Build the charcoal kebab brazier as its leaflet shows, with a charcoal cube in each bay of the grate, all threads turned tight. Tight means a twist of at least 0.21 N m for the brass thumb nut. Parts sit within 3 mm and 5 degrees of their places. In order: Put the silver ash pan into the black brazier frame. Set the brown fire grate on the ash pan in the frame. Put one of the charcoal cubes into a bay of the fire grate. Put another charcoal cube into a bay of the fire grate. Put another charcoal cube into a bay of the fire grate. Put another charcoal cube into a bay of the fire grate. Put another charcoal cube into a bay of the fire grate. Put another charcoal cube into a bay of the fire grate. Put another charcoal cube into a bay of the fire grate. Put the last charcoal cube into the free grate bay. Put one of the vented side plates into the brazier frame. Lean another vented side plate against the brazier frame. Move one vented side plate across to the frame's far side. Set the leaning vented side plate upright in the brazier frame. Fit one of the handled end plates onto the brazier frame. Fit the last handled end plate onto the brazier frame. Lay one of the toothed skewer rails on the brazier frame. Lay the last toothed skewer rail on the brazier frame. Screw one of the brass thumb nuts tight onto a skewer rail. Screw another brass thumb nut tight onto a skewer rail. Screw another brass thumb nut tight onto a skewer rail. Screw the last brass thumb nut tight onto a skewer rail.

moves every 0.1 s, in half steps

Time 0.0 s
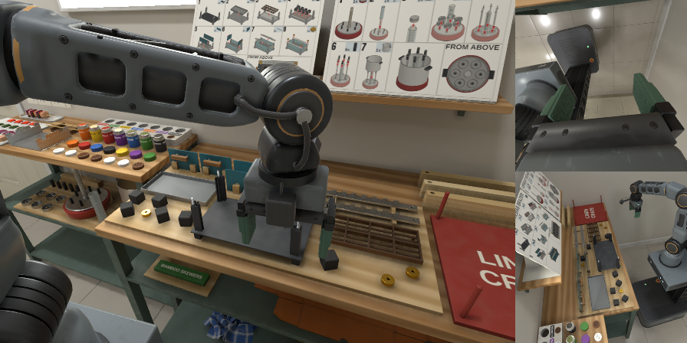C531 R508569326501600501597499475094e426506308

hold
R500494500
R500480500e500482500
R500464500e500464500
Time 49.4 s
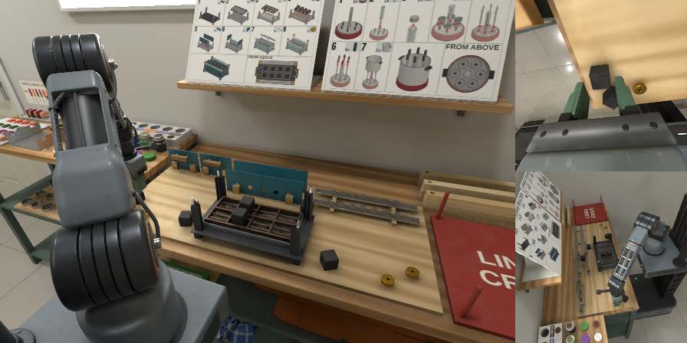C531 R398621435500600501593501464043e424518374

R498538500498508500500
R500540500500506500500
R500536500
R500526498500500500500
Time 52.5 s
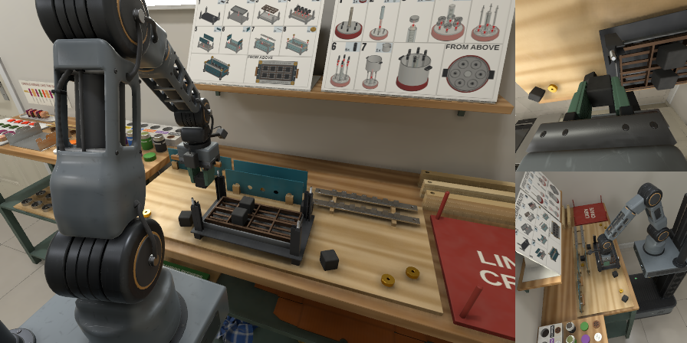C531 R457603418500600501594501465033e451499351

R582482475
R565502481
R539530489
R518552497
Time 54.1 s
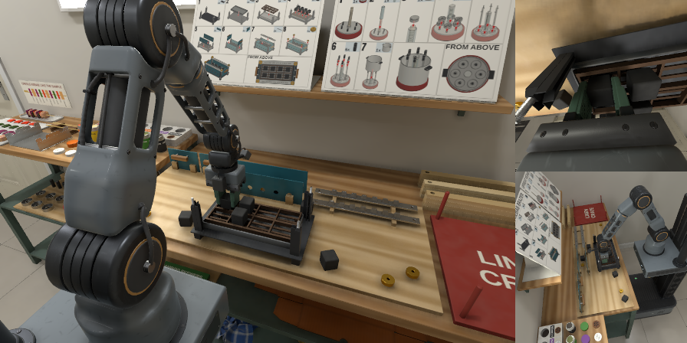C531 R475618413500600500594500466033e458504359

R500500500
hold
R500500500500500500510
hold
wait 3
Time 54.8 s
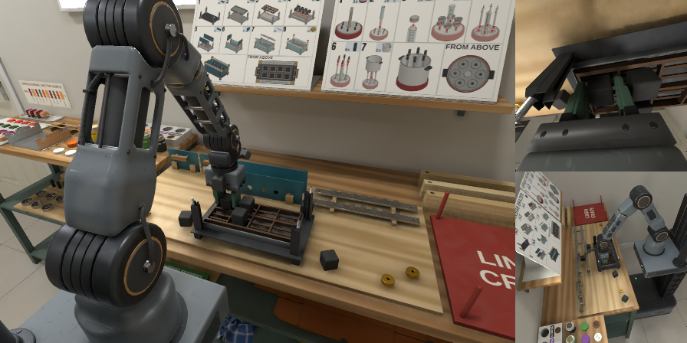C531 R475618413500600500594500466043e458504359

hold
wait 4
R500496500
R500482500
R498466500
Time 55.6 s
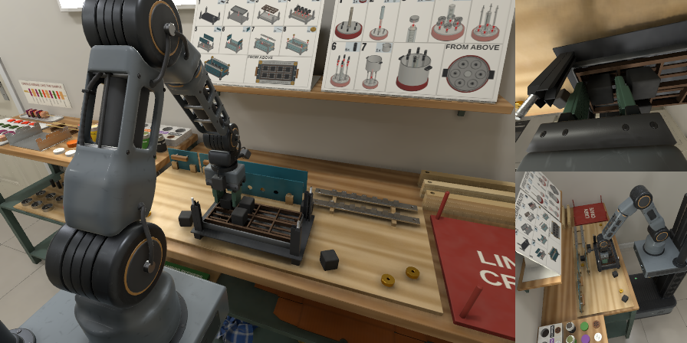C531 R475617413500600500594500466043e458504358

R494452500
R484450501
R458468505500496502500
R432490507500490502500
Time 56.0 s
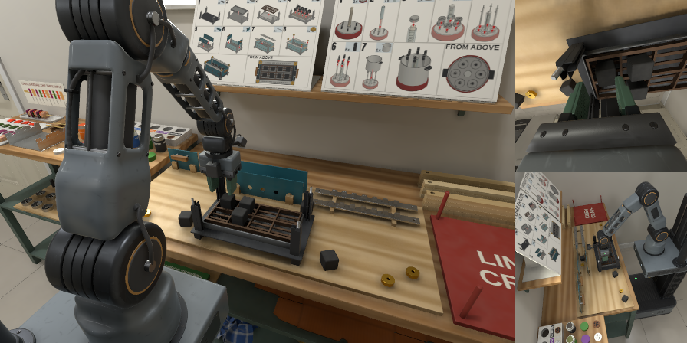C531 R470607413500600501595500467043e455500352

R412506509500482500500
R402514510500476500500
R400518510500472500500
R398520510500470500500
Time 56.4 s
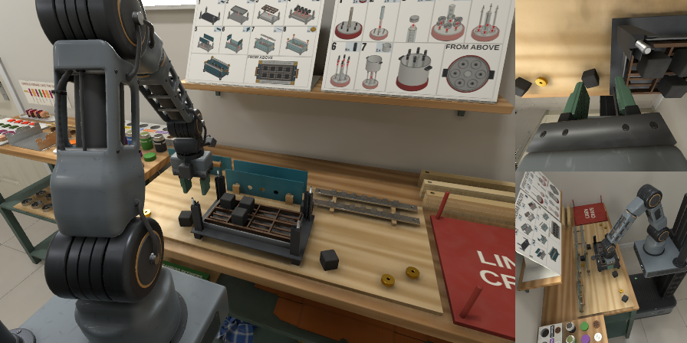C531 R453609415500600500598500480043e448501354

R398520510500468502500
R400518510500468502500
R401518512500470502500
R398518510500470500500
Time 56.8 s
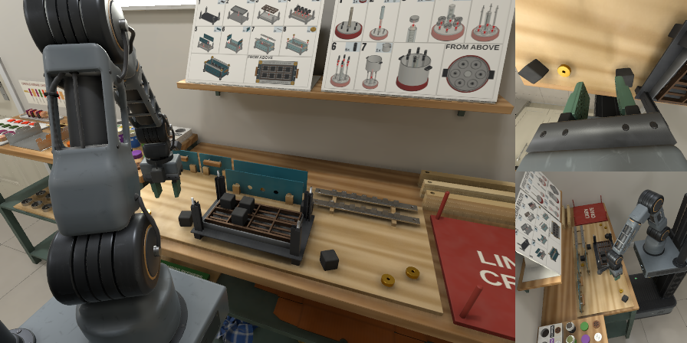C531 R429614417500600500600500506043e440503358

R399518512500468500500
R400518510500468502500
R402520510500470502500
R408518509502472502500
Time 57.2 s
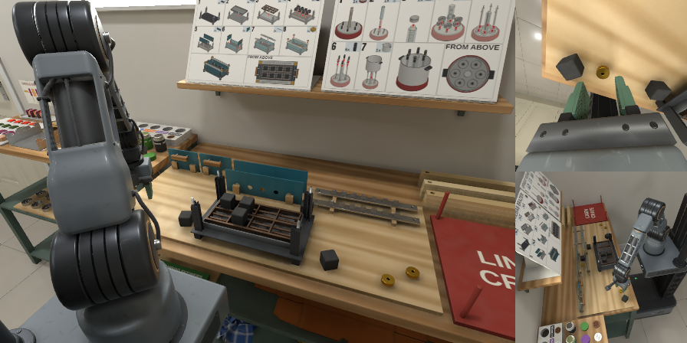C531 R407618418500600500596500528043e430508363

R428514508500478502500
R452508506500484502500
R476504504
hold
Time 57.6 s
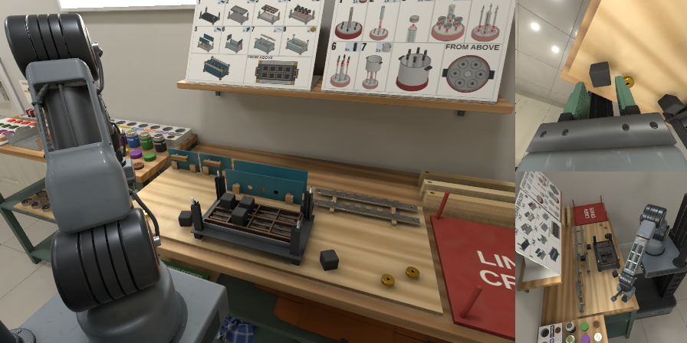C531 R396620420500600501592500540043e424511365

hold
hold
R500512502500500500507
R500526502
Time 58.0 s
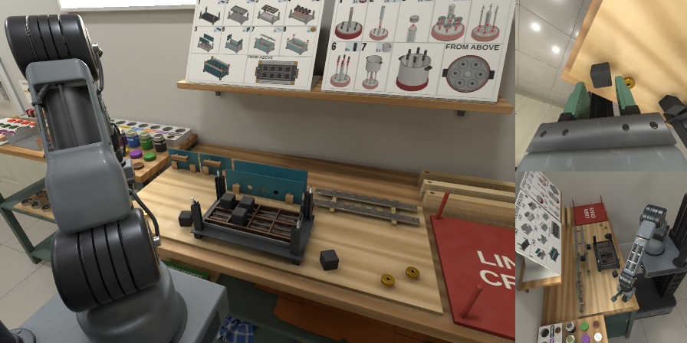C531 R396620420499600501592500540043e424511366

R500538502
R500542500
R500536500
R500524500
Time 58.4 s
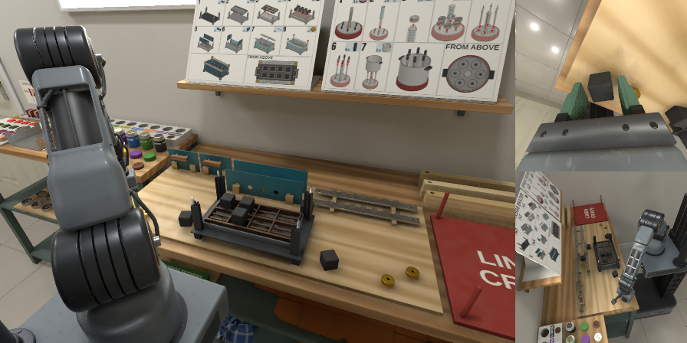C531 R396629420499600501592500540050e422515370

R500512500
hold
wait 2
R502500500500500500477
hold
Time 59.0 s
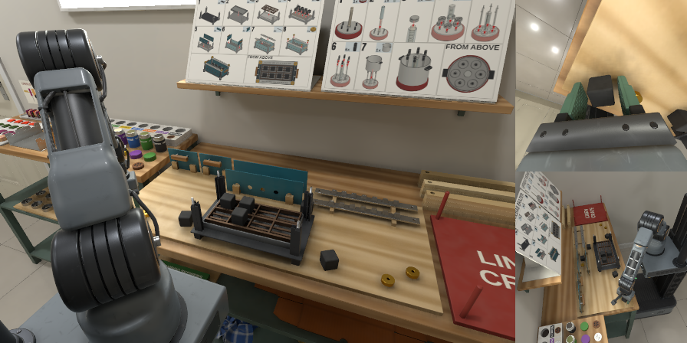C531 R396630420499600501592500540050e422516370

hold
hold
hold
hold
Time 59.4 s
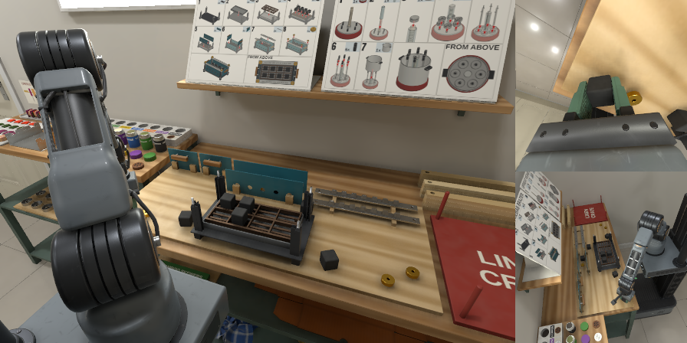C531 R396630420499600501592500540034e422516370

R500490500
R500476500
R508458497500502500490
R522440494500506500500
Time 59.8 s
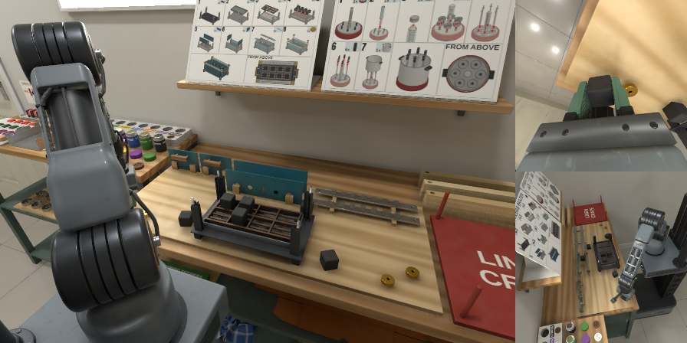C531 R397624420499600501592500539034e423513368

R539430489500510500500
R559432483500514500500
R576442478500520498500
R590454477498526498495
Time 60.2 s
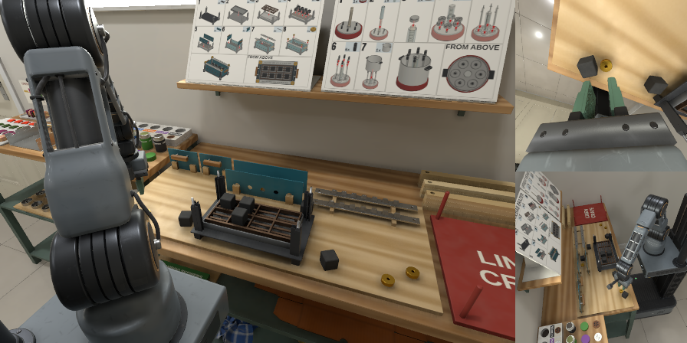C531 R411610416499600501596500527024e432504358

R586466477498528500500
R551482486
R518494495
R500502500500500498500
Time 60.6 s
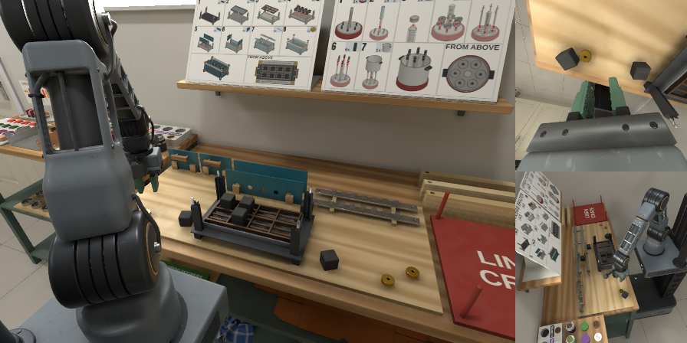C531 R420607414499600501599501517027e438500352

hold
R500500500
R498500500500500500523
R488506501500496500500
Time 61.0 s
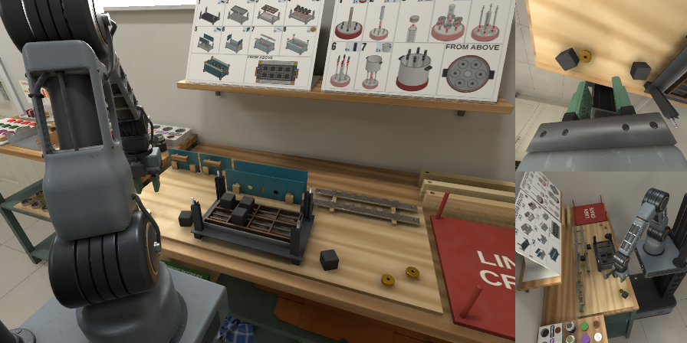C531 R419607414500600501598500517040e438500352

R476512504500492500500
R456522507500488500500
R442530509500482500500
R436538507500478500500
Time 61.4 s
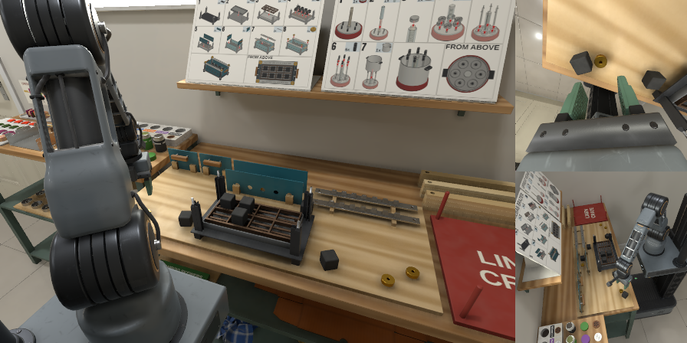C531 R409612415500600501596500528050e433503357

R438540507500480500500
R454536508500486502500
R474528504500492502500
R490516501
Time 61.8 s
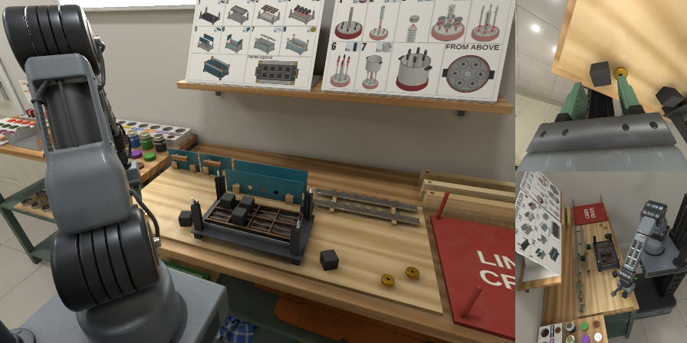C531 R401619416499600500593500537050e427508362

hold
hold
hold
R502518500
R502536502
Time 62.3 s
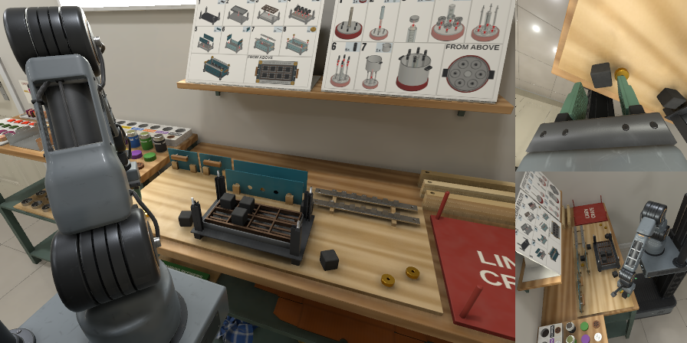C531 R401621416499600501593501537050e427509364

R502542502
R502534500
R500518500
R500506500
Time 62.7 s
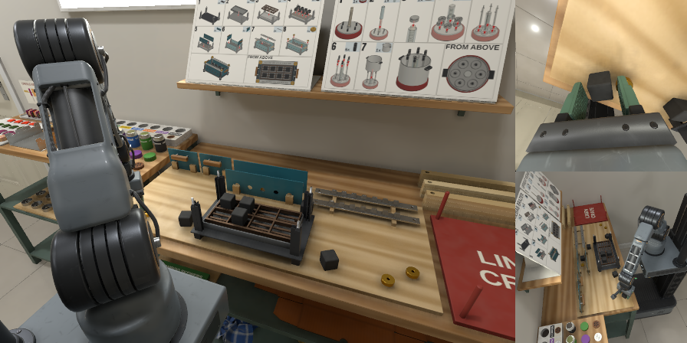C531 R401628416499600500593501537050e425512367

hold
hold
R500500500500500500477
hold
hold
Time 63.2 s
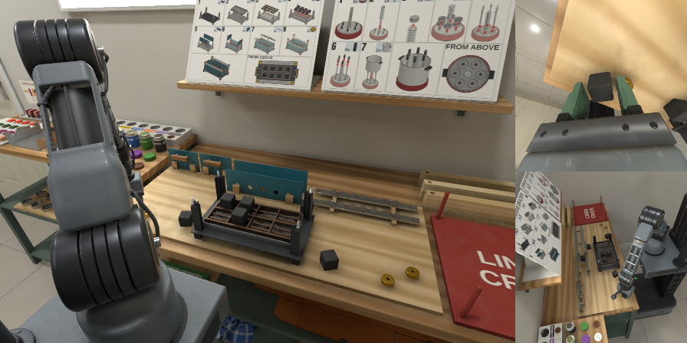C531 R401628416499600501593501537043e425512367

hold
hold
hold
R500490500
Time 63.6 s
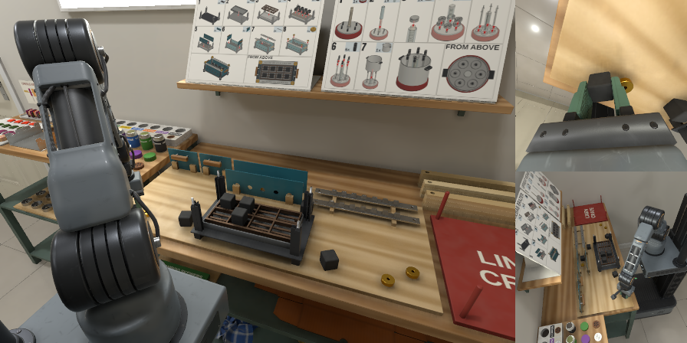C531 R401628416499600500593501537033e425512367

R500476500
R504456498500500500490
R510438497500502498500
R524428494500506500500
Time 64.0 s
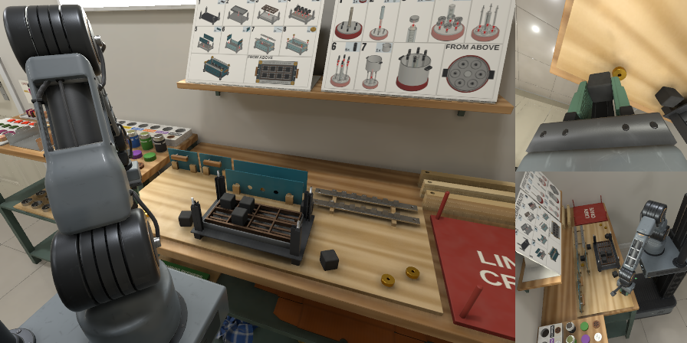C531 R402619416500600501593500536033e427508363

R543430491500510500500
R563436485500516500500
R579446482500524500500
R589456479500528498500
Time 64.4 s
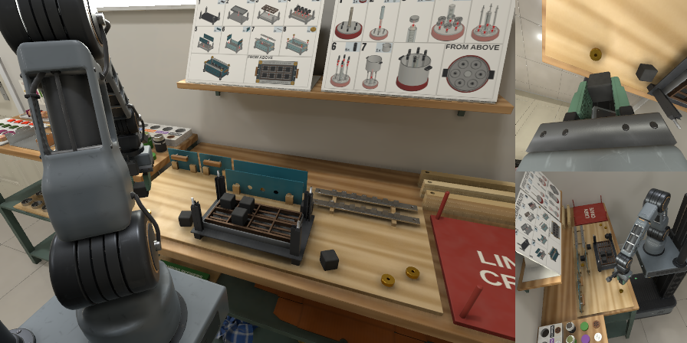C531 R417604413499600501598501522033e436500352

R595466478500530498500
R596472476500532500500
R598474476500532500500
R600474476498530498500
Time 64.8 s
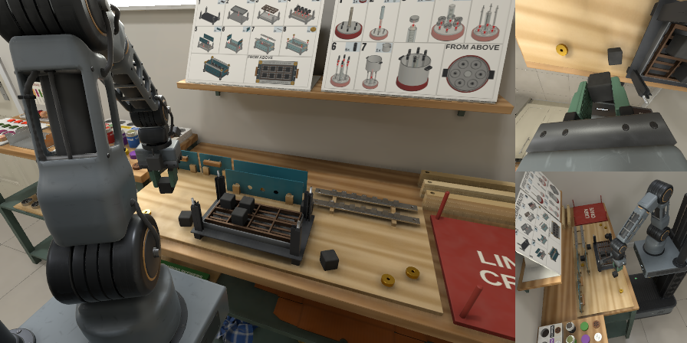C531 R438598408499600502600501499033e444496342

R601476478498530498500
R601480478500532498500
R601486478500530498500
R593500479500528498500
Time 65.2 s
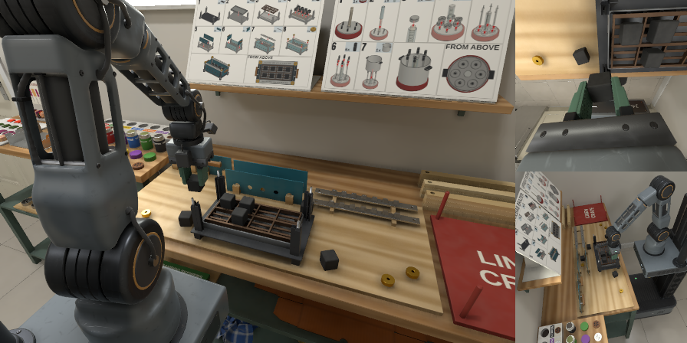C531 R459594403500600501597501478033e448495335

R579518482500524498500
R559538487500518500500
R538558493500510500500
R520564496500506498500
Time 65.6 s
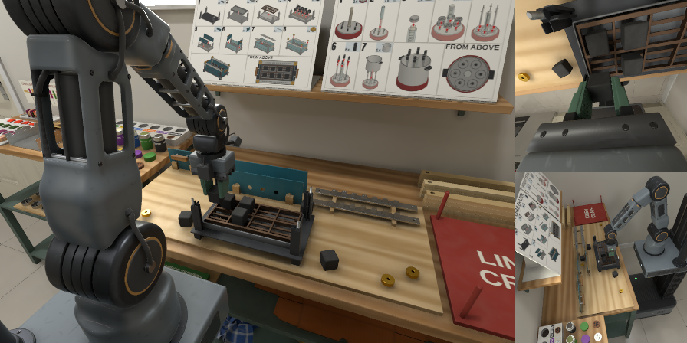C531 R470604401500600501594500467033e452496339

R508554497
R502534500500500500500
R500516500
hold
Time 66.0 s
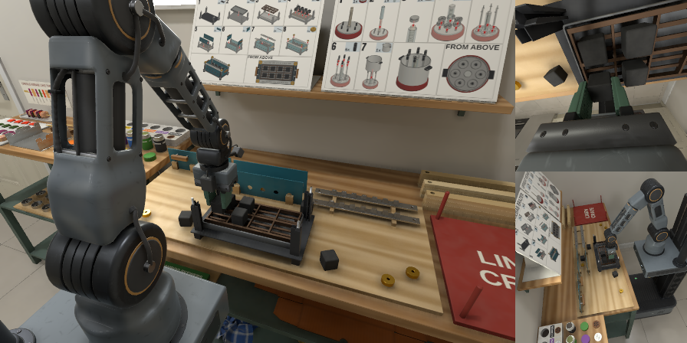C531 R470610401500600501594500466033e454497345

hold
hold
R500514500
R498528500
R498530500
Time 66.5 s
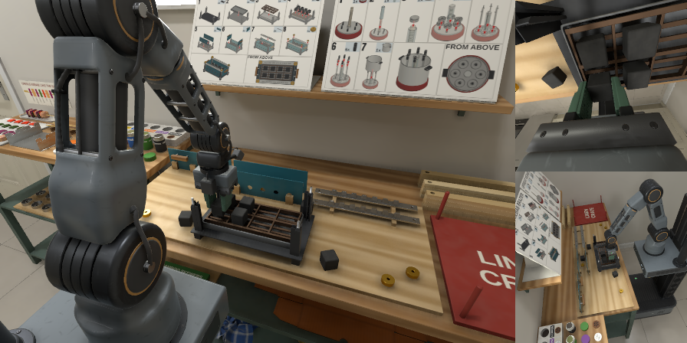C531 R470613401500600501594500466033e455498347

R500522500
R500512500
hold
hold
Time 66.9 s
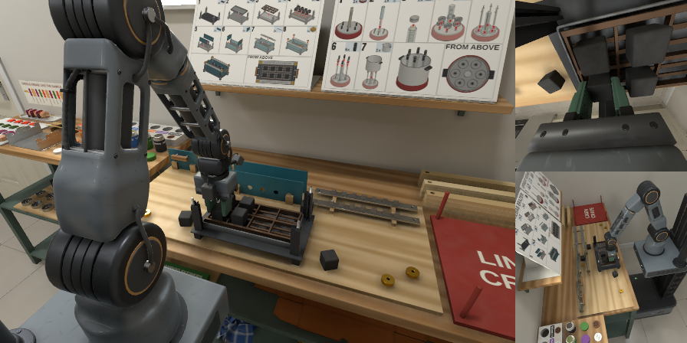C531 R470616401500600501594500466033e455499350

hold
R502498500500502500517
hold
R500500500500500500500
hold
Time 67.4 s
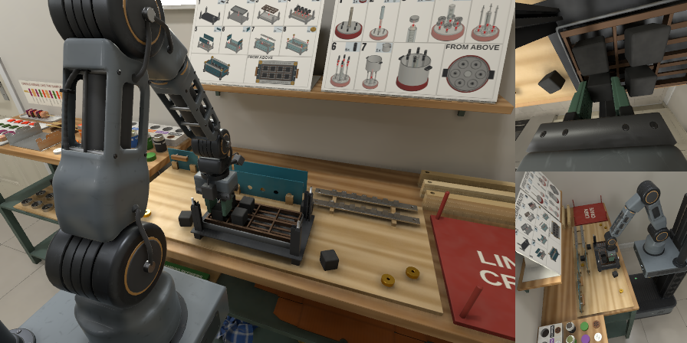C531 R470616401500600501594500466035e455499350

hold
hold
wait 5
R500498500
R500488500
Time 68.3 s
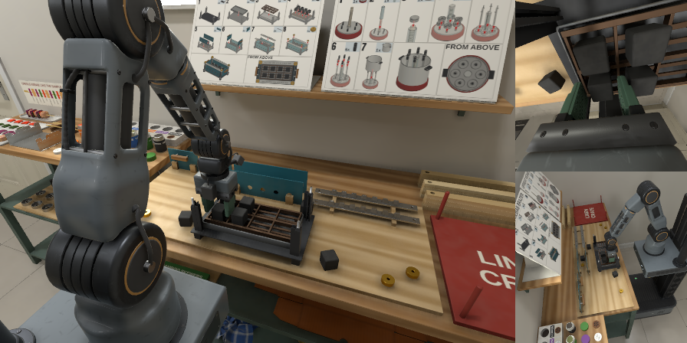C531 R470616401500600501594500466050e455499350

R500470500
R506450498
R513434493500498500500
R533434483500496500500
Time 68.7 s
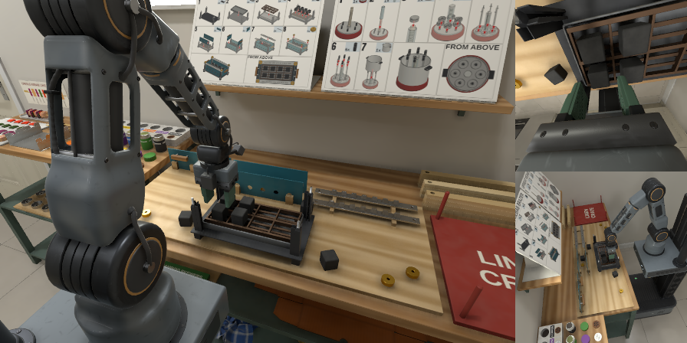C531 R472606400500600501594500466050e453496342

R560450471500492500500
R583470461500486500500
R595484456498480500500
R599490454500478500500
